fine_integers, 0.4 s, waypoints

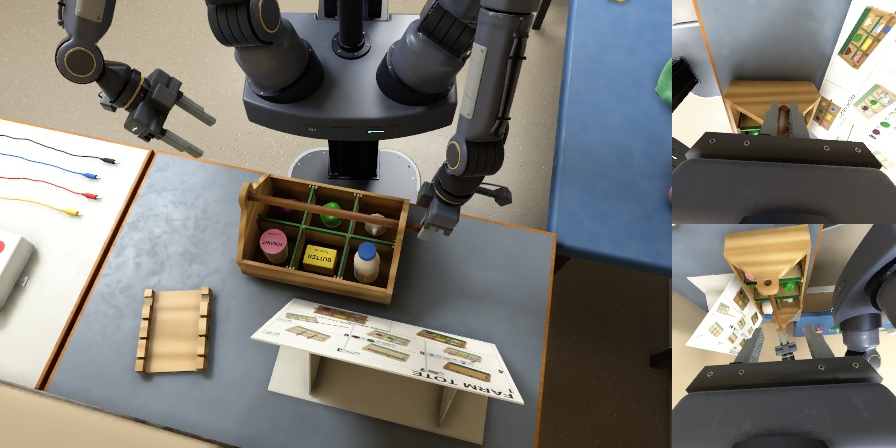R 317 -255 1106, 13 69 -71, -98 18 0, 60. L 423 156 967, 13 -23 -96, 97 -17 17, 15. Base. Camera 860 35 1892, -43 -5 -90, -5 100 -3
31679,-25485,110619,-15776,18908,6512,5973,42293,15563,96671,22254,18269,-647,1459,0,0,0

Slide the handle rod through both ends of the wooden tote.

31669,-25478,110624,-15771,18902,6518,5973,42103,14705,96749,22218,18287,-652,15,6,-2,0
